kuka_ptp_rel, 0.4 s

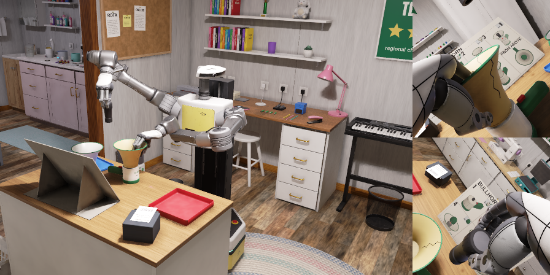R joints 122 71 -93 77 -65 72 -172, 643 -220 392, 0 0 -100, 92 39 0, 34, tips 15 26 134, 25 77 135, 7 75 135, -11 46 60. L joints 87 34 -84 130 17 -89 100, 571 -98 140, 47 -17 -87, -81 30 -50, 15, tips 16 -33 134, 25 -65 135, 6 -64 135, -11 -68 132. Torso joints 530. Base. Camera 2044 1039 881, -84 -43 -33, -46 88 3

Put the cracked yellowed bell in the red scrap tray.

R: GRIP(19.0)
L: GRIP(3.5)
L: SET_thumb({thumb_x 1.7, thumb_y -4.4, thumb_z 1.1})
L: SET_index({index_x 0.1, index_y 6.1, index_z 0.2})
L: SET_middle({middle_x 0.0, middle_y 4.9, middle_z 0.1})
L: SET_ring({ring_x 0.0, ring_y -0.9, ring_z 0.1})
